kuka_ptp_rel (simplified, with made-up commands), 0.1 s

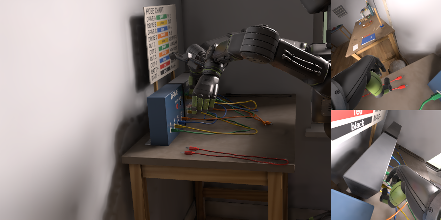R joints 109 -1 -109 60 -91 108 -30, 570 -57 116, 20 4 -98, -4 -100 -4, 10, tips 17 29 106, 18 64 108, 6 44 71, -10 40 62, -21 39 57. L joints 128 42 -121 111 -94 104 -26, 469 285 137, 24 0 -97, 1 -100 1, 9, tips 18 -30 106, 18 -65 108, 7 -43 74, -10 -40 66, -22 -39 59. Torso joints 257. Base. Camera 136 1535 504, 32 -91 -26, -95 -31 -7

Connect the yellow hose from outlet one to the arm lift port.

R: PTP_REL {A1 2.91, A2 1.15, A3 -1.71, A4 4.96, A5 3.23, A6 -1.20, A7 2.47}
R: GRIP(9.5)
R: SET_ring({ring_x 0.1, ring_y 0.1, ring_z 1.4})
R: SET_little({little_x -0.5, little_y 0.1, little_z 1.4})
L: GRIP(9.6)
